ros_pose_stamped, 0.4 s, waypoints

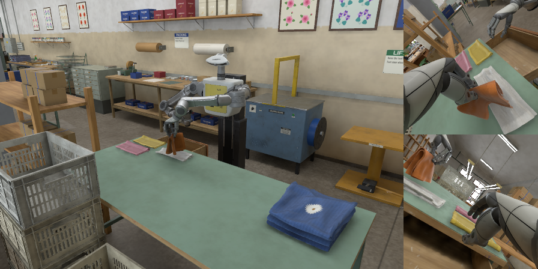R 435 -220 871, 62 1 -79, 79 1 62, 51, tips 13 17 134, 25 84 135, 6 84 135, -11 85 131. L 655 51 969, 0 0 -100, -2 100 0, 4, tips 16 -35 135, 27 -53 135, 5 -56 137, -11 -52 131. Base. Camera 1885 1365 1600, -71 -62 -33, -65 76 -1
right_pose: {position: {x: 0.4348, y: -0.2196, z: 0.8712}, orientation: {x: 0.665, y: 0.671, z: 0.233, w: 0.229}}
right_gripper: {position: 0.0512}
right_thumb: {thumb_x: 0.0131, thumb_y: 0.0170, thumb_z: 0.1339}
right_index: {index_x: 0.0246, index_y: 0.0845, index_z: 0.1354}
right_middle: {middle_x: 0.0063, middle_y: 0.0844, middle_z: 0.1353}
right_ring: {ring_x: -0.0113, ring_y: 0.0849, ring_z: 0.1314}
left_pose: {position: {x: 0.6551, y: 0.0510, z: 0.9687}, orientation: {x: -0.009, y: 1.000, z: 0.000, w: 0.001}}
left_gripper: {position: 0.0037}
left_thumb: {thumb_x: 0.0158, thumb_y: -0.0345, thumb_z: 0.1352}
left_index: {index_x: 0.0273, index_y: -0.0529, index_z: 0.1353}
left_middle: {middle_x: 0.0051, middle_y: -0.0560, middle_z: 0.1367}
left_ring: {ring_x: -0.0112, ring_y: -0.0520, ring_z: 0.1314}
base: {forward: 0.0000, left: 0.0000, turn_left: 0.000}

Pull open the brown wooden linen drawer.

right_pose: {position: {x: 0.5961, y: -0.2428, z: 0.9105}, orientation: {x: 0.655, y: 0.744, z: 0.100, w: 0.088}}
right_gripper: {position: 0.0513}
right_thumb: {thumb_x: 0.0133, thumb_y: 0.0168, thumb_z: 0.1339}
right_index: {index_x: 0.0246, index_y: 0.0846, index_z: 0.1355}
right_middle: {middle_x: 0.0063, middle_y: 0.0845, middle_z: 0.1353}
right_ring: {ring_x: -0.0112, ring_y: 0.0851, ring_z: 0.1314}
left_pose: {position: {x: 0.5954, y: 0.0276, z: 0.9635}, orientation: {x: -0.005, y: 1.000, z: 0.014, w: 0.002}}
left_gripper: {position: 0.0000}
left_thumb: {thumb_x: 0.0207, thumb_y: -0.0708, thumb_z: 0.1200}
left_index: {index_x: 0.0193, index_y: -0.0346, index_z: 0.1268}
left_middle: {middle_x: 0.0054, middle_y: -0.0435, middle_z: 0.1301}
left_ring: {ring_x: -0.0112, ring_y: -0.0517, ring_z: 0.1317}
base: {forward: -0.0002, left: 0.0000, turn_left: 0.000}
